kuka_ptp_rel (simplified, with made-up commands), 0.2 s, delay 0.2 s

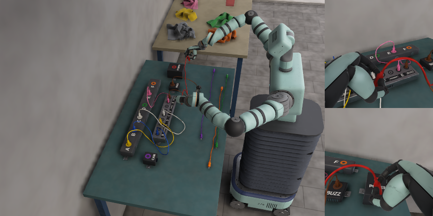R joints 111 79 -112 101 71 -32 109, 623 -265 1028, 25 46 -85, 93 -36 7, 3, tips 15 27 90, 16 49 92, 6 37 53. L joints 87 73 -78 105 83 -37 90, 587 148 1026, 5 -63 -78, -100 -6 -1, 2, tips 15 -28 89, 15 -48 91, 6 -37 53. Torso joints 230. Base. Camera 310 1481 2275, 21 -69 -69, -97 -24 -5

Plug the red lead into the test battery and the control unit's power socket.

R: PTP_REL {A1 -4.95, A2 -4.36, A3 2.85, A4 -11.06, A5 17.76, A6 6.34, A7 -17.35}
R: GRIP(0.0)
L: PTP_REL {A1 -1.73, A2 -8.30, A3 2.31, A4 -11.86, A5 8.97, A6 4.78, A7 -10.98}
L: GRIP(0.0)
